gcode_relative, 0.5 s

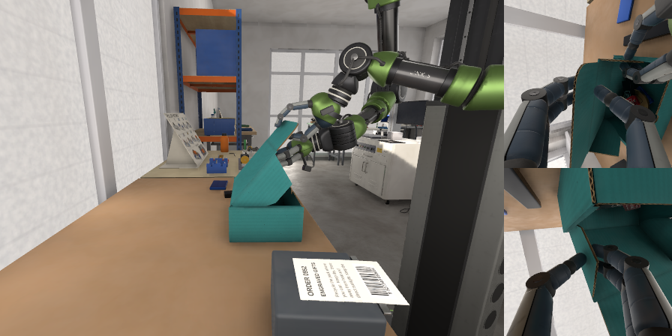R 437 -236 131, 94 5 -33, -3 100 5, 3, tips 0 -10 145, 12 10 147, -12 9 147. L 429 -183 230, 76 -48 -43, -41 16 -90, 15, tips 0 17 145, 12 -15 147, -12 -16 146. Base. Camera 769 383 271, -39 -89 -22, -92 40 1

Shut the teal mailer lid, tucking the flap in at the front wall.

T1 G91 G1 X-41.0 Y-7.2 Z11.6 A-0.2 B1.4 C-0.3 S64.3
T1 M100 (thumb) 0.0 -32.2 0.2
T1 M100 (index) 0.0 31.5 0.1
T1 M100 (middle) 0.0 31.8 0.0
T2 G91 G1 X0.4 Y0.3 Z0.0 A0.0 B0.0 C0.0 S3.0
T2 M100 (thumb) 0.0 -7.1 0.0
T2 M100 (index) 0.0 -2.4 -0.7
T2 M100 (middle) 0.0 5.7 0.1
